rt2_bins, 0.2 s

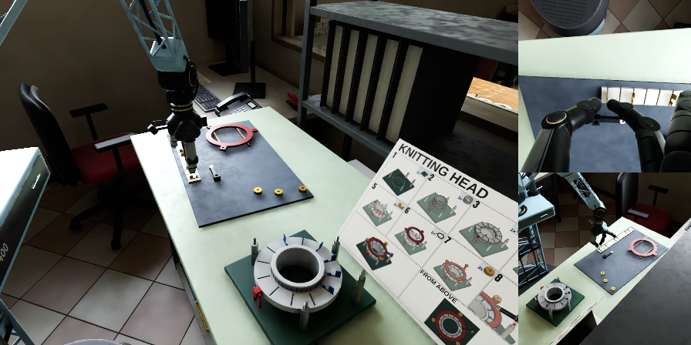R 506 357 79, 0 -2 -100, -9 100 -2, 8, tips 0 -17 176, 30 123 159, 0 14 178, -30 124 157. Base. Camera 476 -516 632, 23 79 -57, 96 -28 0

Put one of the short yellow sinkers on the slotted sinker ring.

0 127 130 118 128 127 129 242 128 128 128 128 128 128 128 128 128 128 128 128 128 128 128
